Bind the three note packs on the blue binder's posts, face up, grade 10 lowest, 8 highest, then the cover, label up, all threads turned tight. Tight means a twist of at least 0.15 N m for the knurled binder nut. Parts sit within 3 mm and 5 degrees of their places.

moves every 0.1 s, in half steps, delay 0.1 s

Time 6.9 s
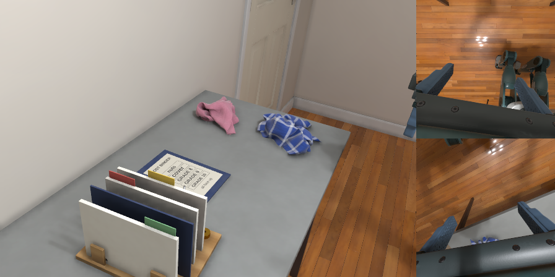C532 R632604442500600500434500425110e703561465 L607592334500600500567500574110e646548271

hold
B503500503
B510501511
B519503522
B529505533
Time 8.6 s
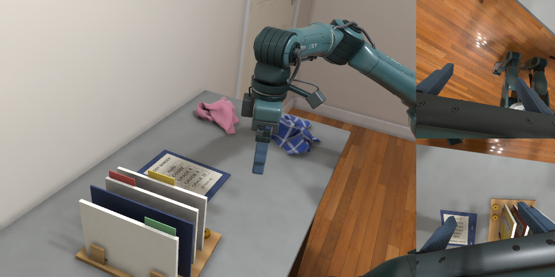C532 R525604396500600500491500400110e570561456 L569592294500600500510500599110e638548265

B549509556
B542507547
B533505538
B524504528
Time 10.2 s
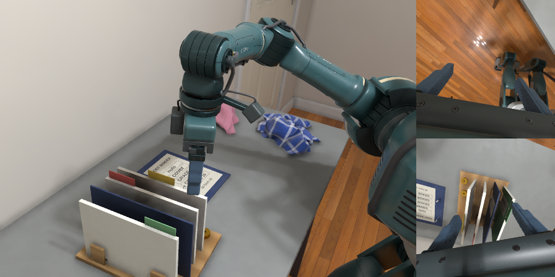C532 R500599385493600502497502400081e538558450 L564592279500600500493500600110e636548263

R476474600507546530460
R477504582506546532460
R484532560503540530465e521496550
R490540536502528520500
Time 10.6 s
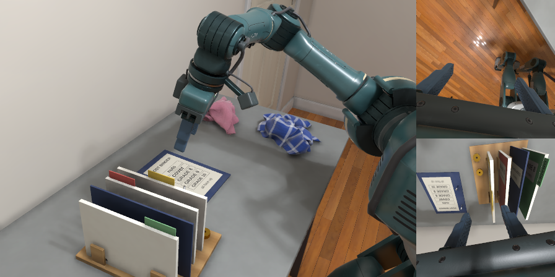C532 R495599403473595512465501406045e544555464 L564592279500600500493500600110e636548263

R494532517501514510500
R499518506
hold
R500500500500500500500
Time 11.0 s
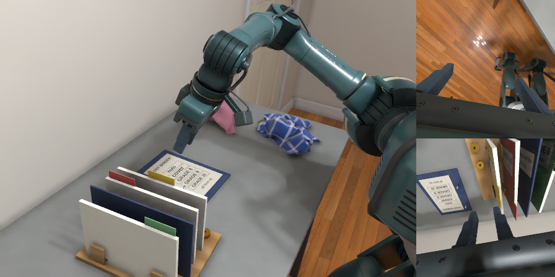C532 R495604406469594514459500409028e544556466 L564592279500600500493500600110e636548263

hold
R498500496
R493506489
R484512476
R470522458
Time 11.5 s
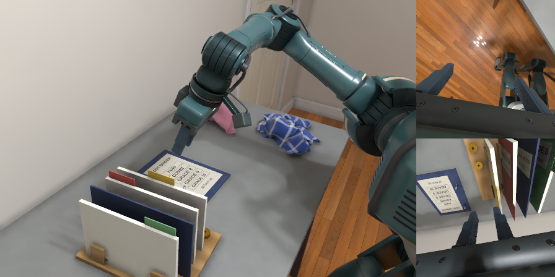C532 R493605403469594514459500409028e543557463 L564592279500600500493500600110e636548263

R458530443
R456536442
R461540450
R472542469501500503500
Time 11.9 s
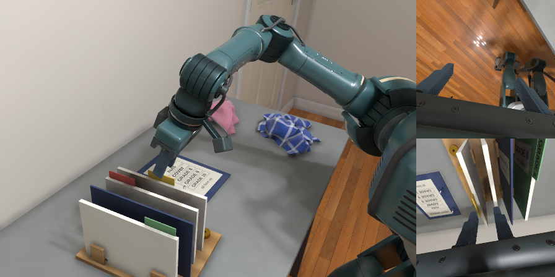C532 R484612392469594514459500409028e537561450 L564592279500600500493500600110e636548263

R482546487
R488548497
R490550501
R493546503
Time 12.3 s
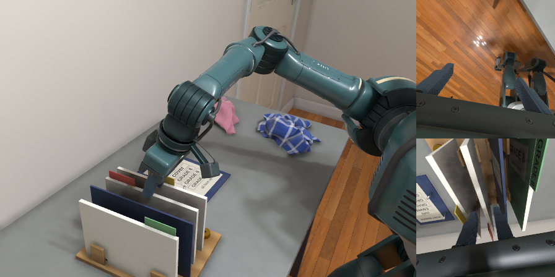C532 R481623390469594515459500409028e534566448 L564592279500600500493500600110e636548263

R495538504
R496526502
R497514501
R500506500
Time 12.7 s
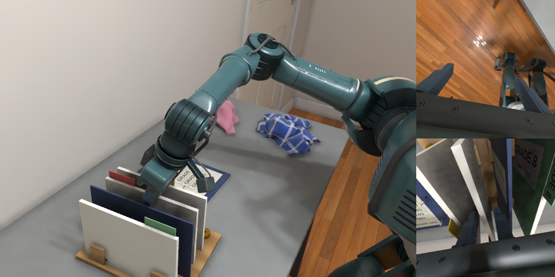C532 R480629390468594514459500409028e534569448 L564592279500600500493500600110e636548263

R500502500
hold
R500500500500500500472
R500500500
hold
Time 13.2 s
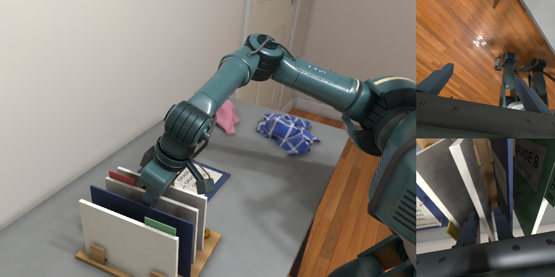C532 R480629390468594514459500409023e533569448 L564592279500600500493500600110e636548263

hold
hold
hold
hold
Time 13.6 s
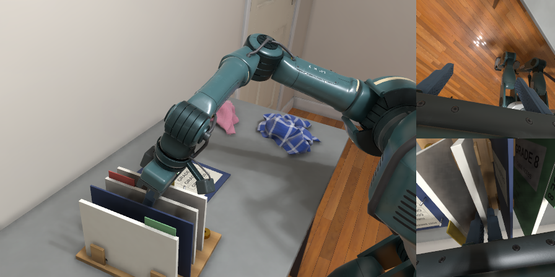C532 R480629390468594514459500409008e533569448 L564592279500600500493500600110e636548263

hold
R500492500
R500480500
R500458500
R500438500e512468496
R500414500500500500500
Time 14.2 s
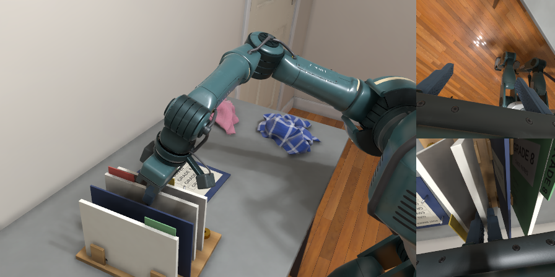C532 R480623391469594514459500409008e535565448 L564592279500600500493500600110e636548263

R499398502497502501500
R495388508494506501500
R491386518486514503500
R490390527474528505500
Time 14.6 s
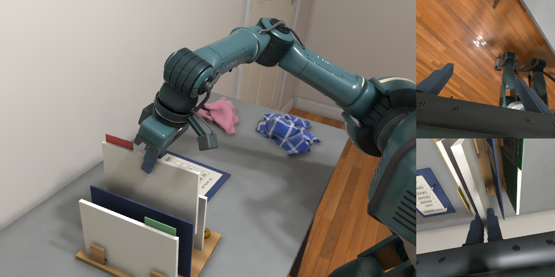C532 R479601392469594512456497410008e539557448 L564592279500600500493500600110e636548263

R491400537462540505500
R496420545454548502500
R502440550451552500500
R507462554448552496500
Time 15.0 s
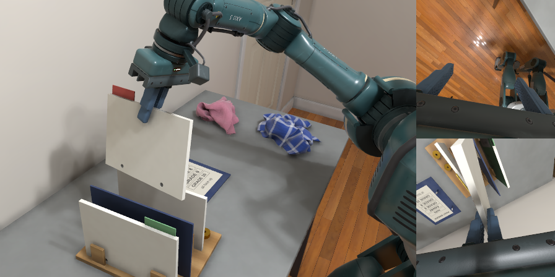C532 R478582400468594494431472433008e543554459 L564592279500600500493500600110e636548263

R507478556448552493500e528514588
R511494558448550489500e531522587
R514502558448550484500
R515512559449548480500
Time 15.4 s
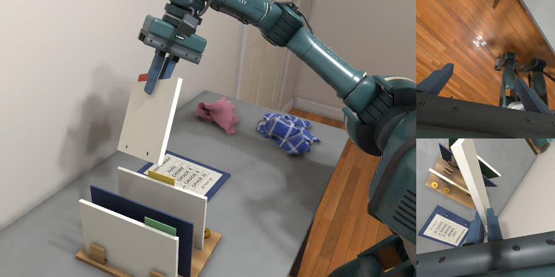C532 R480578412466589470411459478008e550559478 L564593279500600500493500600110e636548263

R515518559449548476500
R517526560449546473500
R517532560448544470500
R519538561448540466500
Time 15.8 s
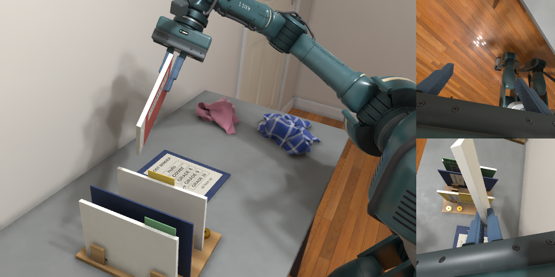C532 R483582425468580449406477524008e559571495 L564592279500600500493500600110e636548263

R519542561450538462500
R520548559452536461500
R521554558451534458500
R520558559451532453500
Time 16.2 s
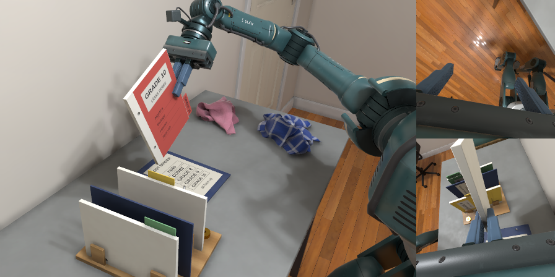C532 R487592438471565430416518551008e571582505 L564592279500600500493500600110e636548263

R520562559452528452500
R519566557453524450500
R520570555456522447500
R519576552457518445500
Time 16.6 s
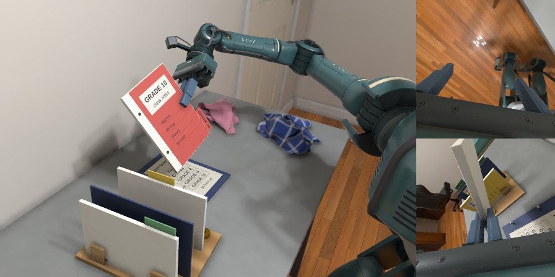C532 R492606451476547415443564551008e579590510 L564592279500600500493500600110e636548263

R518582551457516445500
R516590546458512443500e491518499
R513594539460508442500
R508590529467506451500
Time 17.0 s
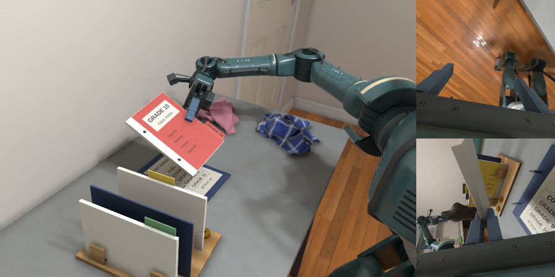C532 R496625461482527405483594530008e578595510 L564592279500600500493500600110e636548263

R507582519474504463500
R504556509485502479500
R501532503494500491500
hold
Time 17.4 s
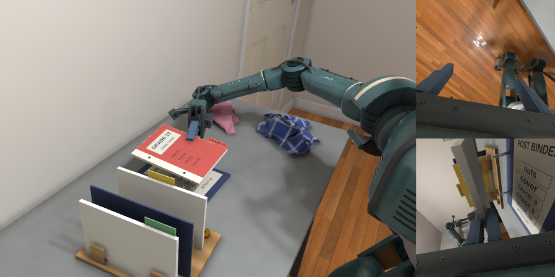C532 R497640465485515402507599514008e572601507 L564592279500600500493500600110e636548263

R501502498
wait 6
R500498500498500499500
hold
hold
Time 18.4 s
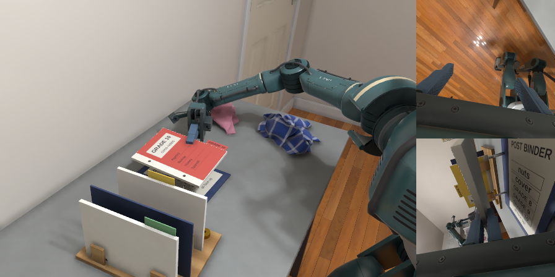C532 R497641465485515402507599514008e572601507 L564592279500600500493500600110e636548263

R500502500
R501506498
R501514498
R502518497497498501500
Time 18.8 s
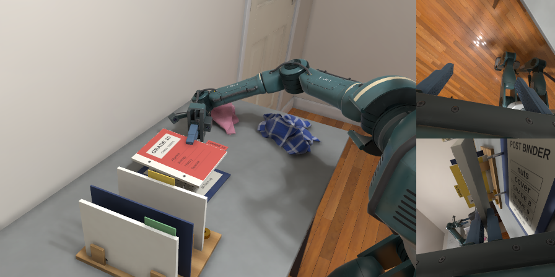C532 R497642465485514402508599513008e572602506 L564592279500600500493500600110e636548263

R499518497
R499518497
R501514498
R500512500
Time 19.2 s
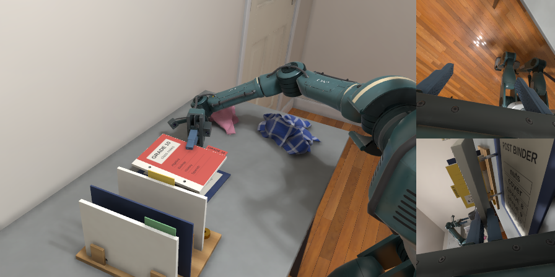C532 R497646464486514402507599513008e570604505 L564592279500600500493500600110e636548263

R500512500
R500512500
R500512500
R500510500500500500500
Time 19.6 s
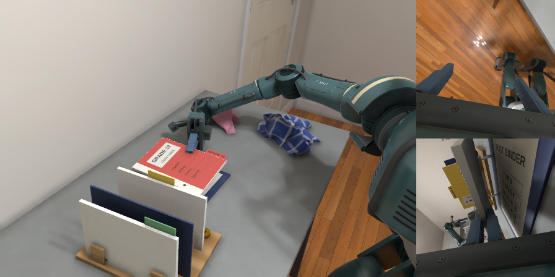C532 R497649464486514402507599513008e569605504 L564592279500600500493500600110e636548263

R500508500
R500506500
hold
hold
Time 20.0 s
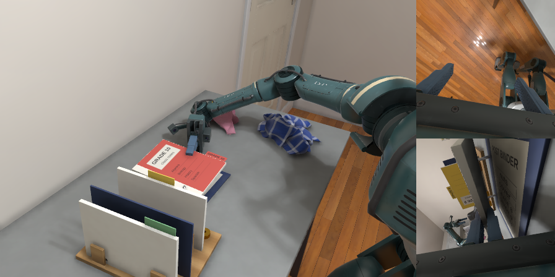C532 R497651464486513402506599512008e569606504 L564592279500600500493500600110e636548263

hold
R500502500504500498540
R500502500504500498540
R500498500501500498536
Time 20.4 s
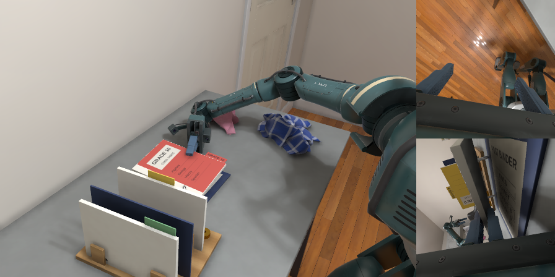C532 R497651464486514402507599513018e569606504 L564592279500600500493500600110e636548263

hold
hold
hold
hold
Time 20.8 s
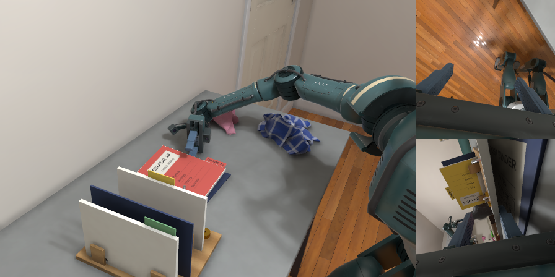C532 R497651464486514402508599513050e569606504 L564592279500600500493500600110e636548263

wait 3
R501502503502500501500
R501502510506500501500
R502504520511500502500
R505502526515500502500
